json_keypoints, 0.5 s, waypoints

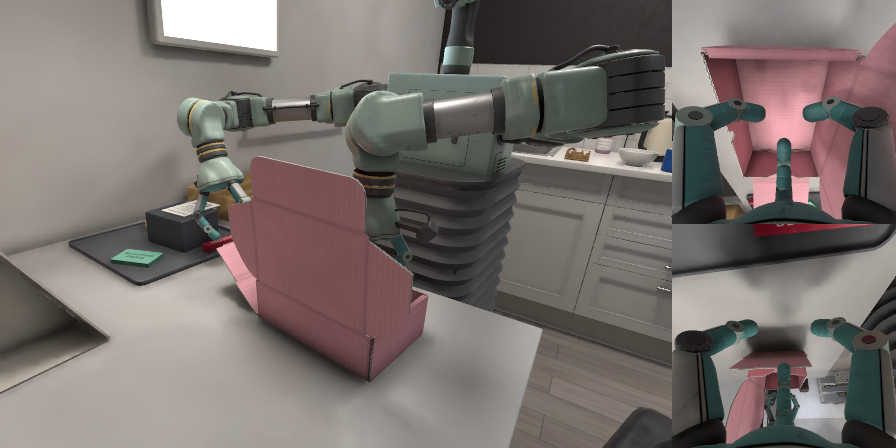R 483 -249 81, 1 42 -91, -82 52 23, 67, tips 0 -41 144, 36 21 144, -36 21 144. L 522 100 90, 1 0 -100, 87 49 1, 45, tips 0 31 133, 27 -15 133, -26 -15 132. Base. Camera 978 379 381, -76 -56 -34, -61 79 5
{"right": {"points": [482.1, -299.9, 189.7, 519.3, -271.5, 70.9, 447.4, -226.5, 91.1], "thumb": [0.0, -41.2, 143.8], "index": [36.2, 20.9, 143.7], "middle": [-36.2, 20.8, 143.7]}, "left": {"points": [521.2, 100.8, 210.5, 550.8, 116.2, 90.7, 493.9, 84.2, 90.3], "thumb": [0.0, 30.9, 132.9], "index": [26.6, -15.1, 132.6], "middle": [-26.3, -15.1, 132.4]}, "base": [0.0, 0.0, 0.000]}

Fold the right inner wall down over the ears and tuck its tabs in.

{"right": {"points": [482.5, -295.1, 158.1, 521.5, -264.8, 40.1, 445.4, -222.9, 59.2], "thumb": [0.0, -42.8, 145.6], "index": [37.1, 21.2, 145.8], "middle": [-37.0, 21.1, 145.8]}, "left": {"points": [520.9, 100.9, 210.5, 550.6, 116.4, 90.7, 493.5, 84.2, 90.3], "thumb": [0.0, 31.1, 132.9], "index": [26.2, -14.7, 132.5], "middle": [-25.9, -15.0, 132.3]}, "base": [0.1, 0.1, 0.001]}
